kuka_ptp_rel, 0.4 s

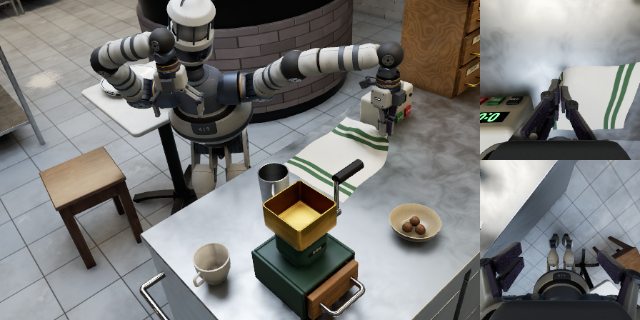R joints 162 5 85 70 -43 -106 69, 343 10 188, 0 0 -100, 0 -100 0, 120. L joints 152 22 -85 50 48 -99 -26, 337 600 103, -1 0 -100, 74 -68 0, 2. Torso joints 379. Camera 1461 402 861, -79 -16 -60, -11 99 -12

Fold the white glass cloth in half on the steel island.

L: PTP_REL {A1 -1.46, A2 -2.14, A3 2.65, A4 -8.95, A5 1.88, A6 -5.49, A7 13.89}
L: GRIP(2.3)
